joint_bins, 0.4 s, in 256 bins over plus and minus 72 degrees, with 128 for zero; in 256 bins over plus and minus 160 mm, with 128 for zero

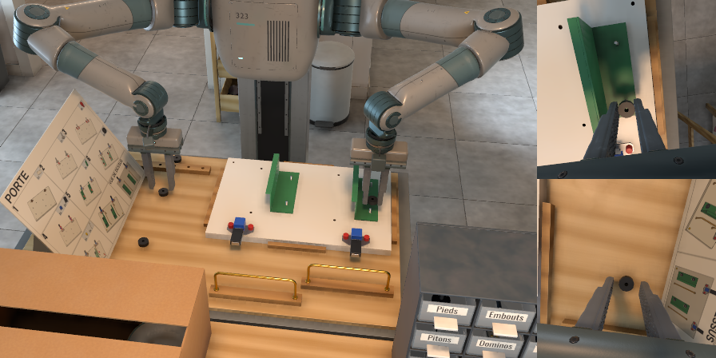R joints 105 44 -115 122 -89 72 74, 511 -215 852, 0 0 -100, 2 -100 0, 41. L joints 114 56 -123 117 -84 73 57, 528 326 878, 0 0 -100, 0 100 0, 24. Torso joints 629. Base. Camera 1726 241 1935, -76 -11 -65, -14 99 -1

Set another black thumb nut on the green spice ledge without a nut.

128 128 128 128 128 128 128 82 127 128 129 128 128 129 128 0 129 128 128 128
